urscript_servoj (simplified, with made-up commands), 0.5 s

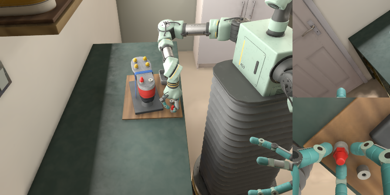R joints 86 33 -107 118 -129 90 -38, 405 -127 38, 0 0 -100, 14 -99 0, 31, tips 0 -23 147, 21 12 146, -21 12 146. L joints -5 45 68 120 -103 95 -141, 359 478 370, 89 -45 -7, -45 -89 -2, 142, tips 0 82 147, 71 -41 147, -71 -41 147. Torso joints 405. Base. Camera 679 778 927, -11 -75 -65, -98 20 -6
right: servoj([1.4978, 0.5835, -1.8595, 2.0650, -2.2473, 1.5629, -0.6567])
right: rq_move(199)
right: set_thumb([0.000, -0.023, 0.147])
right: set_index([0.021, 0.012, 0.146])
right: set_middle([-0.021, 0.012, 0.146])
left: servoj([-0.0793, 0.7926, 1.1955, 2.0949, -1.7954, 1.6501, -2.4642])
left: rq_move(0)
left: set_thumb([0.000, 0.082, 0.147])
left: set_index([0.071, -0.041, 0.147])
left: set_middle([-0.071, -0.041, 0.147])
set_torso([0.405])
set_base([0.000, 0.000, 0.0000])

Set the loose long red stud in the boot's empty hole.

right: servoj([1.4969, 0.5817, -1.8584, 2.0646, -2.2488, 1.5652, -0.6499])
right: rq_move(216)
right: set_thumb([0.000, -0.018, 0.147])
right: set_index([0.017, 0.010, 0.146])
right: set_middle([-0.017, 0.010, 0.146])
set_base([0.000, 0.000, -0.0002])
